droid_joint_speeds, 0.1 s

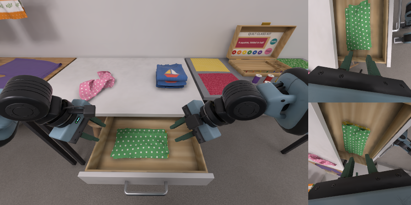R joints 141 47 -109 124 99 -42 137, 458 -76 860, 12 58 -81, -87 -32 -36, 33. L joints 106 58 -65 129 81 -82 -39, 465 191 857, 25 -29 -92, -91 26 -33, 40. Torso joints 293. Base. Head 0 42. Camera 232 0 1200, 74 0 -67, 0 -100 0

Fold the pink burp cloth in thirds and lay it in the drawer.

[0.06, -0.07, 0.07, 0.01, -0.10, -0.15, -0.48, 0.70, 0.07, 0.05, 0.00, -0.07, -0.06, -0.06, -0.59, 0.64, 0.000, 0.000, 0.000, 0.00, 0.00, 0.00]
